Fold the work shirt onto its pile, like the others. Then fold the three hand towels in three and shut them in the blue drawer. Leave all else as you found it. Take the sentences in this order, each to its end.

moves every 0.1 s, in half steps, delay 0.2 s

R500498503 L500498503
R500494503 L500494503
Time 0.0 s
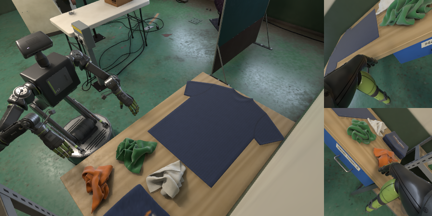C549 R351735391501600500586499449096t515488623i521606624m504606625r487607622l472604602e262721395 L428755470499600500414500552096t515512623i521394624m504394625r487393622l472396602e392752543

R500486503e500490500 L500486503e500488500
R500474503e500476500 L499476501e500478500
R500464503e499466501 L499466501e499468499
R497456503e500462500 L499458501e499460499
R499448501e503456500 L500448503e501452499
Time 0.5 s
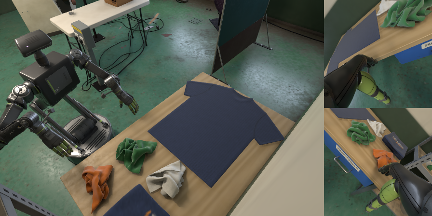C549 R352731391501600500586500449096t515488623i521606624m504606625r487607622l472604602e263719395 L428751470499600500414500552096t515512623i521394624m504394625r487393622l472396602e392749543

R500446503e504454499 L500446503e503452497
R500452503e503458500 L500452503e500456497
R500456503e500460500 L499456501e499458499
R500456503e500458500 L499456501e500458500
R500454503e500458500 L500456503e500458500
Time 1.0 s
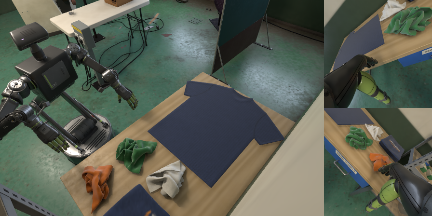C549 R351719391500600500586500449096t515488623i521606624m504606625r487607622l472604602e263707395 L428738470499600500414500552096t515512623i521394624m504394625r487393622l472396602e392738543

R498454504e500458500 L498456504e500458500
R498458504e500458500 L498458504e500460500
R499460501e500462500 L500462503e500462500
R499458501e500462500 L500458503e500460500
R500456503e500460500 L499456501e499458499
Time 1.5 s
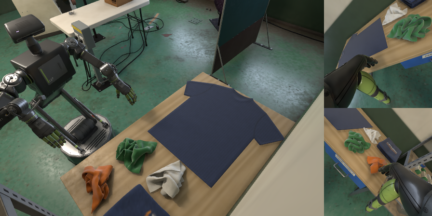C549 R351707391500600500586500449096t515488623i521606624m504606625r487607622l472604602e263696395 L428727470499600500414500552096t515512623i521394624m504394625r487393622l472396602e392726543

R500456503e500458500 L499456501e500458500
R500458503e500460500 L500458503e500460500
R498456504e500462500 L498458504e500460500
R498456504e500460500 L498458504e499460499
R500456503e501460499 L500456503e499458499
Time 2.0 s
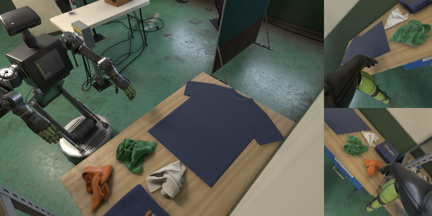C549 R352696391501600500586500449096t515488623i521606624m504606625r487607622l472604602e263685395 L428716470499600500414500552096t515512623i521394624m504394625r487393622l472396602e392715543

R500456503e500460500 L500456503e500458500
R500462503e499460501 L499462501e499460501
R498472504e496464501 L500472503e497468503
R498482504e497478500 L500484503e497482503
L498494504
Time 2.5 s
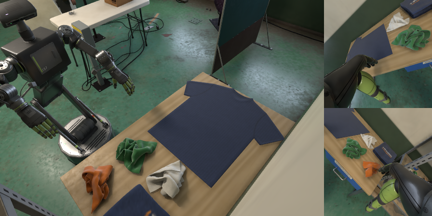C549 R352686391501600500586500449096t515488623i521606624m504606625r487607622l472604602e263674395 L428706470499600500414500552096t515512623i521394624m504394625r487393622l472396602e392704543

hold
hold
hold
hold
B501501500
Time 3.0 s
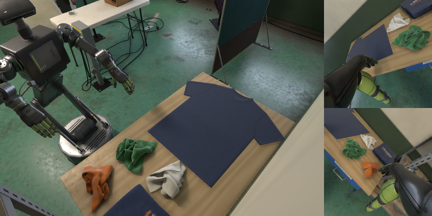C549 R351685391501600500586500449096t515488623i521606624m504606625r487607622l472604602e262671395 L428705470499600500414500552096t515512623i521394624m504394625r487393622l472396602e392702543

B503505498
B508512496
B512520493
B517526491
B521532489
B524537488
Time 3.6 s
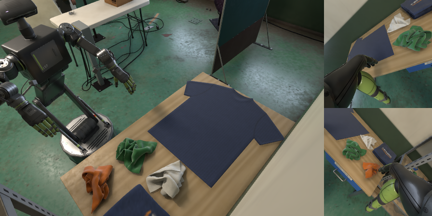C549 R354685392501600500585499448096t515488623i521606624m504606625r487607622l472604602e266671398 L431704471500600500415500553096t515512623i521394624m504394625r487393622l472396602e397702545

B527543486
B531547484
B534551482
B535554481
B537557480
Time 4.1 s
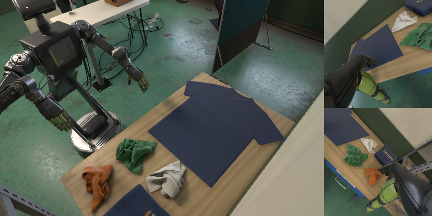C549 R371685400501600500583499444096t515488623i521606624m504606625r487607622l472604602e282671410 L451705475500600500418500557096t515512623i521394624m504394625r487393622l472396602e421702550

B539559480
B540560480
B539560480
R499498502 B539559479
B538558479
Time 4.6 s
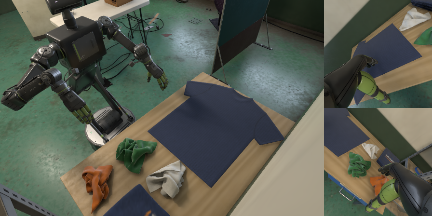C549 R395685410501600500578500438096t515488623i521606624m504606625r487607622l472604602e307671426 L481705478499600500422500563096t515512623i521394624m504394625r487393622l472396602e456702556

B536556481
B535553482
B533549483
B530546484
B526541486
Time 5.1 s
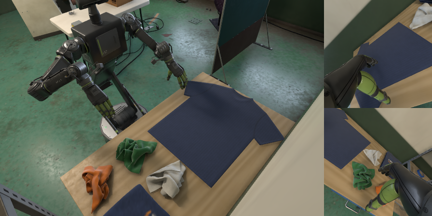C549 R420685418500600500573500432096t515488623i521606624m504606625r487607622l472604602e333671441 L511705480499600500427500568096t515512623i521394624m504394625r487393622l472396602e491702558

B522535488
B519529490
B515523492
B511517495
B506510497
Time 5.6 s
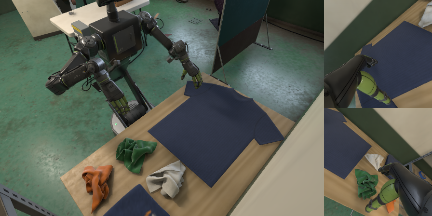C549 R437685423500600500570500428096t515488623i521606624m504606625r487607622l472604602e351671449 L531705480499600500431500572096t515512623i521394624m504394625r487393622l472396602e515702559

hold
hold
hold
hold
hold
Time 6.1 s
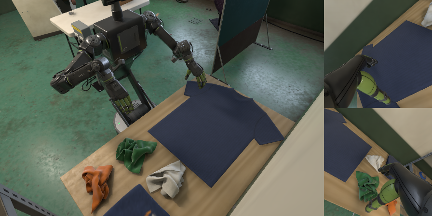C549 R441685423500600500569500428096t515488623i521606624m504606625r487607622l472604602e355671451 L535705479499600500431500573096t515512623i521394624m504394625r487393622l472396602e520702559

hold
hold
hold
hold
E504501
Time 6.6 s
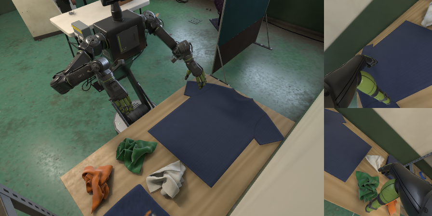C549 R441685423500600500569500428096t515488623i521606624m504606625r487607622l472604602e356671451 L535705479499600500431499573096t515512623i521394624m504394625r487393622l472396602e520702559

E519505
E539511
E549513
E540511
hold
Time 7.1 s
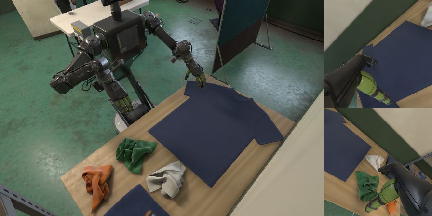C549 R441685423501600500569500428096t515488623i521606624m504606625r487607622l472604602e356671451 L535705479499600500431500573096t515512623i521394624m504394625r487393622l472396602e520702559

hold
hold
hold
hold
hold
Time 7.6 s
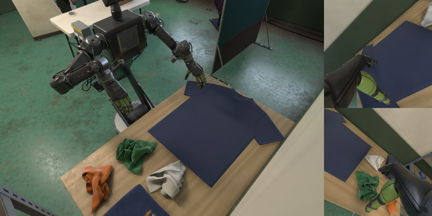C549 R441685423501600500569500428096t515488623i521606624m504606625r487607622l472604602e356671451 L535705479499600500431500573096t515512623i521394624m504394625r487393622l472396602e520702559

R516508507t500503501i500497501m500496500r500497500l500498501 L503506523t500497501i500503501m500504500r500504500l500502501
R531522511t500512501i500488501m500488500r500488500l500491505 L509514545t500489501i500512501m500512500r500512500l500509505
R548538516m500488500r500488500l500492504 L516526565t500488501m500512500r500512500l500508504
R558548517t500512500i500488500m500488500r500489500l501493503 L516534579t500488500i500512500m500512500r500512500l501507503
R563560518t500511500i500489500m500488500r500488500l501489503 L516540585t500489500i500511500m500512500r500512500l501511503
R561564517t500513500i500488500m500488500r500488500l500487502 L515542586t500488500i500512500m500512500r500512500l500513502
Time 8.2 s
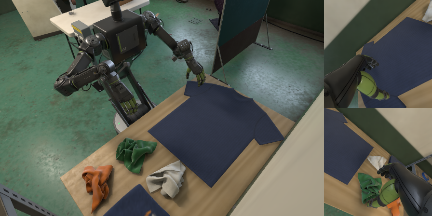C549 R448691425500600500569500428080t515499624i521594626m504595625r488595622l472596607e360674450 L537709489499600500431500573080t515501625i521406626m504405625r488405622l472404607e522706566

R557570516500502500500t500512500i500489500m500489500r500488500l499496500 L515546583t500488500i500511500m500511500r500511500l499504500
R551572513t500509500i500498500m500499500r500495500l499498499 L513548579501502499500t500491500i500502500m500501500r500504500l499502499
R544574512t500502500i500497500m500496500r500496500l500500499 L510550573t500498500i500503500m500504500r500503500l500500499
R538574509t500506499i500495499l500497500 L509550566t500495500i500505500r500502500l500503500
R533576506t501517497i500488498m500493499 L506552561t501484498i500511499m500507499
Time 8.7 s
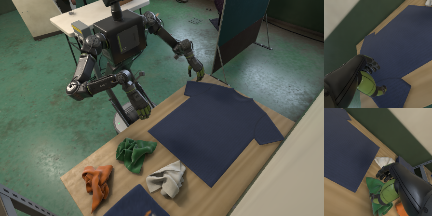C549 R464710428500600501569500427051t515515624i521581626m504582625r488580622l472584609e372683449 L542722511500600500432500573051t515485624i521419626m504418625r488419622l472416609e522716590

R526578502t500504500i500498500m500499500 L504554554t500496500i500503500m500501500
R518580501499502499500t500494501i500504501e512530511 L503554549t500504500i500497500
R513582498i500506501e509528511 L501556545
R508580497 L501554537
R506574500t500498500 L499552530
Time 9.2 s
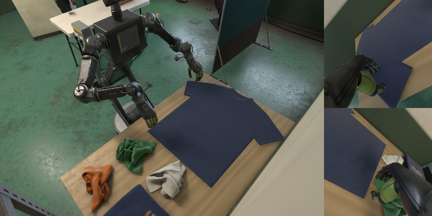C549 R471732429500600500568500427043t515519624i521577625m504578625r488579622l472581609e377692452 L543737525500600500432500573043t515481624i521424625m504422625r488421622l472419609e516721610

R503560500 L498542523
R500546500 L497532514
R500524500 L499516507
hold
hold
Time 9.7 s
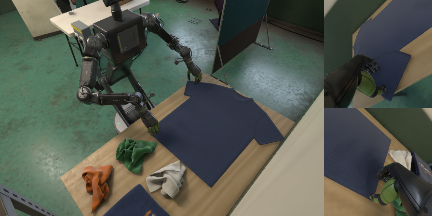C549 R473749429500600500568500427048t515515624i521578625m504578625r488579622l472581609e379699455 L544749532500600500432500573047t515484624i521422625m504422625r488421622l472419609e511723621

hold
hold
hold
R497494503 L497496503
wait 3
R500506500 L500506500
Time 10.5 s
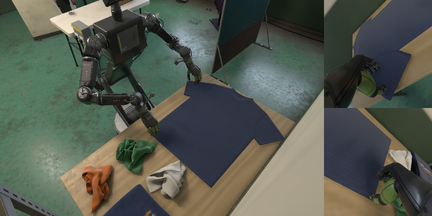C549 R473749429501600500568500427048t515515624i521578625m504578625r488579622l472581609e378700455 L543749532500600500432500573047t515484624i521422625m504422625r488421622l472419609e510723622

R499514499 L500514500
R497520500 L500518500
R497518500 L500516500
R500510500 L500508500
hold
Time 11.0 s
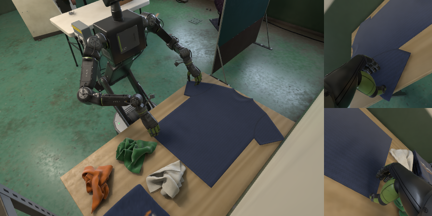C549 R473752428500600500568500427048t515515624i521578625m504578625r488579622l472581609e379701456 L544752532500600500432500573047t515484624i521422625m504422625r488421622l472419609e510723622

hold
L499498501
R499498501
R499500501 L499502501
R499504501 L499504501
R499506501 L499504501
R499506501 L499504501
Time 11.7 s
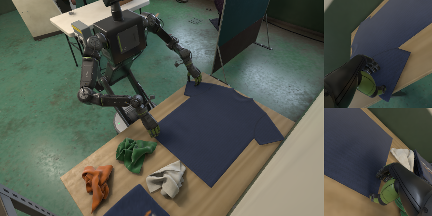C549 R473753428501600500568500427048t515515624i521578625m504578625r488579622l472581609e379701456 L544753532500600500432500573047t515484624i521422625m504422625r488421622l472419609e509723622

R499504501 L499506501
R499504501 L499506501
R499506501 L499504501
R499506501 L499504501
R499504501 L499504501
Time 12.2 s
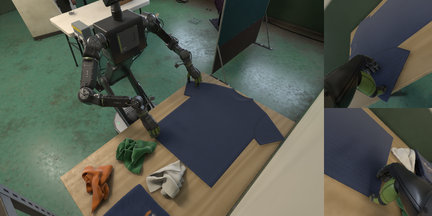C549 R473755428501600500568500427048t515515624i521578625m504578625r488579622l472581609e379702456 L544755532500600500432500573047t515484624i521422625m504422625r488421622l472419609e508724622

R497506503 L497504500
L499506499
L500506500
R499506501
Li500499500
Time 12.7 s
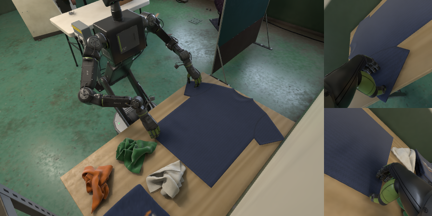C549 R473756428501600499568499427048t515515624i521578625m504579625r488579622l472581609e379703457 L544756531500600500432500573048t515485624i521423625m504422625r488421622l472419609e508724622

hold
Ri500501500
Rt500505500i500495500m500495500r500495500l500495500 Lt500495500i500504500m500505500r500505500l500505500
hold
Rt500505500r500495500l500495500 L499506501i500505500r500505500l500505500
Rt500505500i500495500m500496500r500495500l500495500 Lt500496500i500505500m500505500r500505500l500505500
Ri500495500m500496500r500495500l500495500 Lt500496500i500505500m500505500r500505500l500505500
Rt500504500i500495500m500496500r500495500l500495500 Lt500496500i500505500m500505500r500505500l500505500
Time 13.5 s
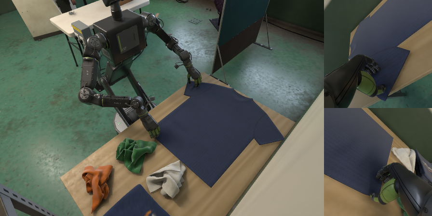C549 R473756428501600499568499427040t515519625i521574625m504574625r488574622l472577609e379703457 L544756531500600500432500573041t515482624i521426625m504426625r488426622l472423609e508724622

Rt500505500i500495500m500496501r500495500l500495500 Lt500495500i500505500m500505500r500505500l500505500
Rt500505500i500495500m500496501r500495500l500495500 Lt500495500i500505500m500505500r500505500l500505500
Rt500505500i500495500m500496500r500495500l500495500 Lt500495500i500505500m500505500r500505500l500505500
Rt500505500i500495500m500495500r500495500l500495500 Lt501495500i500505500m500505500r500505500l500505500
Rt500506500i500494500m500495500r500495500l500495500 Lt501494500i500505500m500505500r500505500l501505500
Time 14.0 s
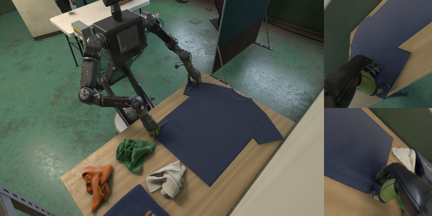C549 R473756428501600499568499427029t515525625i521569625m504569625r488566622l472569609e379703457 L544756531500600500432501573031t514478625i521432625m504432625r488434622l472431609e508724622

Rt500506500i500494500m500495500r500494500l501495500 L499504504t501494500i500506500m500505500r500505500l501506500
Rt500506500i500494500m500495500r500494500l501495500 Lt500494500i500506500m500505500r500505500l500505500
Rt500506500i500494500m500495500r500494500l500495500 L497506503t500494500i500506500m500505500r500505500l500505500
Rt500506499i500494499m500495500r500494500l500495500 L497506503t500494500i500506500m500506500r500505500l500505500
Rt500506499i500493499m500495500r500494500l500495500 Lt500494500i500507500m500506500r500506500l500505500
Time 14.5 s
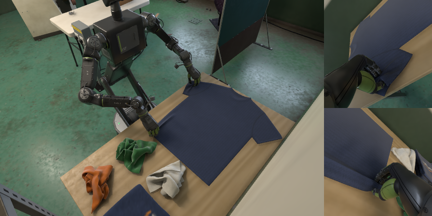C549 R473756428501600499568499427015t515532625i521562626m504562625r488558622l473561609e379703457 L544756531500600500432500573018t515471625i521439626m504439626r488441622l473440609e508724622

Rt500506500i500494500m500495500r500494500l500495500 Lt500493500i500507500m500506500r500506500l500505500
Ri500495500m500495500r500495500l500495500 Lt500493499i500507499m500506499r500506500l500505500
Rt500507500i500494500m500495500l500495500 Lt500493499i500508498m500506499r500505500l500505500
Rt500509499i500492499m500494500l500496500 Lt500492499m500506499
Rt500505498i500492498m500494499 Lt500497499i500503499m500506500
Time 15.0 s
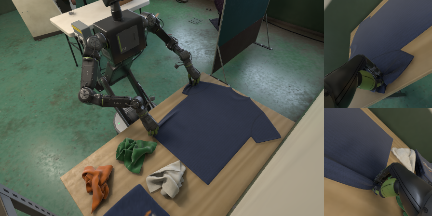C549 R473756428501600499568499427004t515537626i521555626m504556626r487549622l472553609e379703457 L544756531500600499432501573003t515464625i521447626m504446626r488450622l472447609e508724622

Rt500511497m500497499 Lt502485495i499510497m500504498
R494506503t502525491i498487495m501494497 Lt503471488i498517493m501508496
R494506503t504538484i497481492m501491495 Lt505461481i497521490m501509494
Rt504541480i497479490m501489494
hold
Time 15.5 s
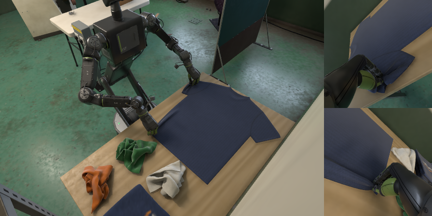C549 R473756428501600500568499427000t515538626i521552626m504553626r488547622l472549609e379703457 L544756531500600500432500573000t515463625i521449626m504450626r488453622l472451609e508724622

L500504503
Li496522489
L499506501
hold
Lm502509496
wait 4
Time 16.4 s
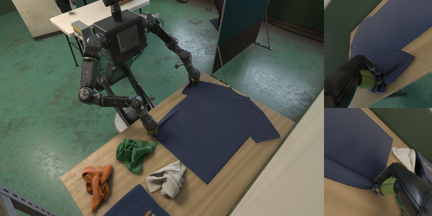C549 R473756428501600500568499427000t516539626i522553626m505553626r488547622l472549609e379703457 L544756531500600500432500573000t516461625i523448626m504452625r488453622l472451609e508724622

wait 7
L499504501
hold
hold
R494500506 L494496506
R492494511 L490488510
R486484517 L488478516m501509495
R482478522 L484470523
R479482527 L478476529500502500500
R478490532 L475486532
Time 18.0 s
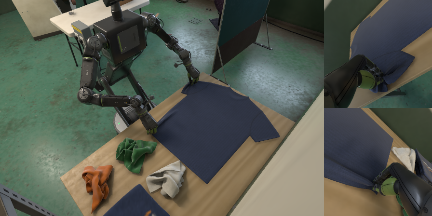C549 R472755430500600500568500427000t516539626i522553626m505553626r488547622l472549609e377702457 L543754533500600500431500573000t516461625i523448626m503452625r488453622l472451609e508724624

R475494534 L474492533
R473496537 L473494537
R470496540 L470494540
R468496542 L468494542
R468496542 L470494540
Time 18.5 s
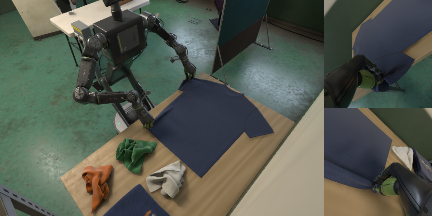C549 R466752438501600500568499427000t516539626i522553626m505553626r488547622l472549609e371702457 L536751542500600500432500573000t516460625i523447626m502453625r488453622l472451609e506721633

R470498540 L470496540
R471500539 L471496539
R473498537 L471496539
R474498536e482492502 L474496536
R477498533 L475496532
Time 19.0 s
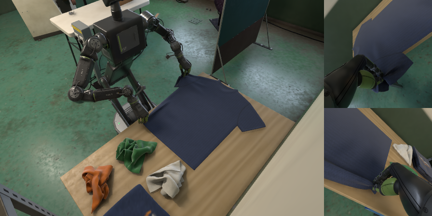C549 R458752449501600500568499427000t516539626i522553626m505553626r488547622l472549609e363702459 L529750553500600500432500573000t516460625i523447626m502453625r488453622l472451609e500716645

R481498529 L481496526
R485500519 L485496519
R492500509 L490498510
hold
hold
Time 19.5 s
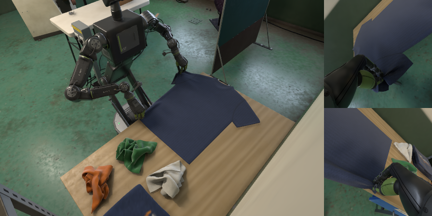C549 R452752457501600500568499427000t516539626i522553626m505553626r488547622l472549609e359701460 L523749560500600500432500573000t516460625i523447626m502453625r488453622l472451609e495712653

hold
hold
R500498500499500501500
R501500501 L500500500
hold
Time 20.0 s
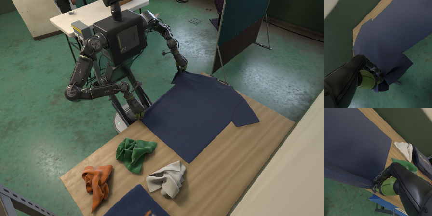C549 R452752457500600500568500427000t516539626i522553626m505553626r488547622l472549609e358701460 L523749561500600500432500573000t516460625i523447626m502453625r488453622l472451609e494711654

hold
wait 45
R499496499 L501488499
R500494497 L507474496
R503490497 L511460488
R504488496 L514454486
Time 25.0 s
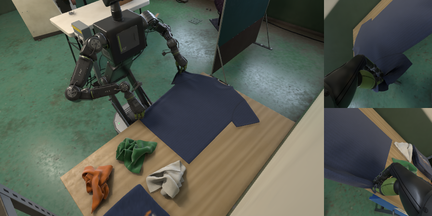C549 R452752457500600500568500427000t516539626i522553626m505553626r488547622l472549609e359701460 L523748561500600500432500573000t516460625i523447626m502453625r488453622l472451609e495711654

R504486496 L518450481
R506484494 L524448478
R507484493 L526448473
R508484491503500500500 L528452471
R510482490 L530454468
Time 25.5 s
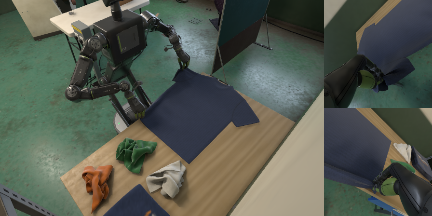C549 R453749456500600500568500427000t516539626i522553626m505553626r488547622l472549609e360700460 L527736556500600500432500573000t516460625i523447626m502453625r488453622l472451609e505711647

R511482488 L533458465
R511486486501500501500 L536464462
R511488486503500503500 L536470462501500501500
R512490487506500506500 L539474460504500504500
R514490486509500508500 L541478457506500506500
